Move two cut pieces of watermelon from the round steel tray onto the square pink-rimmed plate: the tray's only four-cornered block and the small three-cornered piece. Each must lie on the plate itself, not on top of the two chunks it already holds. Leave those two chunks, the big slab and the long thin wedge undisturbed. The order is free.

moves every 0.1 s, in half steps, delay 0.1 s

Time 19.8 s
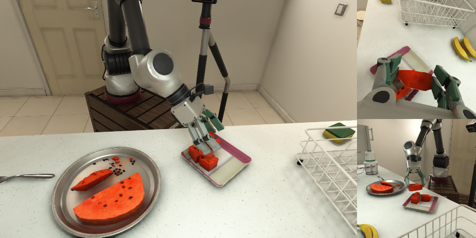C536 R530599361566573482474500403078

R533504517500496498500
R514500509
R505498505500498500500
hold
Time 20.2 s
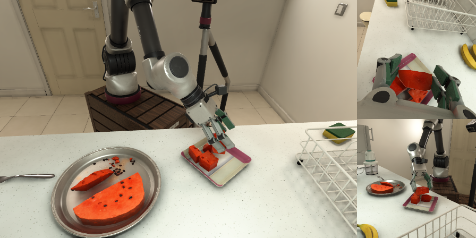C536 R539601365567573485478500402078

hold
R510502500
R523510499
R533516499498502498500
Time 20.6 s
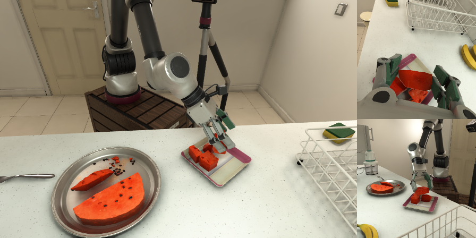C536 R539601365567573485479500402078

R535520499
R531532500500502500500
R525538499502500502500
R514538501
